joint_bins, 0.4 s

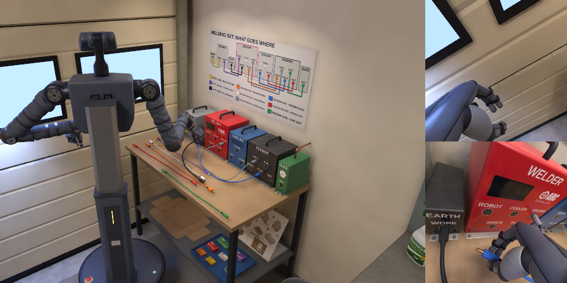R joints -6 19 20 99 -12 -84 83, 391 -528 912, 18 3 -98, -10 -99 -5, 10, tips 15 35 124, 23 59 125, 7 59 125, -10 42 56, -22 42 51. L joints -5 53 -61 143 -25 -92 104, 289 201 986, 16 -11 -98, -86 -50 -9, 23, tips 15 -27 125, 24 -66 126, 7 -66 125, -10 -40 66, -22 -40 59. Torso joints 884. Base. Camera -1672 -212 1938, 88 -18 -44, -18 -98 3

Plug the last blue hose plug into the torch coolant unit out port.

135 120 158 152 133 77 141 0 128 128 128 128 128 128 128 128 128 128 128 128 128 128 128 128 128 128 128 128 128 128 64 128 128 128 128 128 128 128 128 128 128 128 128 128 128 128 128 128 128 128
